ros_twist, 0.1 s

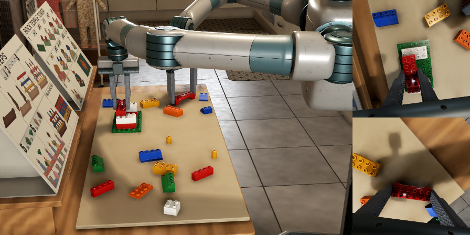R 532 -246 31, 0 0 -100, -64 -77 0, 94. L 707 -34 76, 0 -1 -100, -98 -19 0, 30. Base. Camera 289 1445 711, 14 -90 -41, -99 -15 -2

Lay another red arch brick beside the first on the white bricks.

right_twist: {linear: {x: -0.005, y: -0.003, z: 0.033}, angular: {x: 0.00, y: 0.00, z: 0.00}}
right_gripper: {position: 0.080}
left_twist: {linear: {x: 0.000, y: 0.000, z: 0.000}, angular: {x: 0.00, y: 0.00, z: 0.00}}
left_gripper: {position: 0.043}
cmd_vel: {linear: {x: 0.000, y: 0.000}, angular: {z: 0.00}}
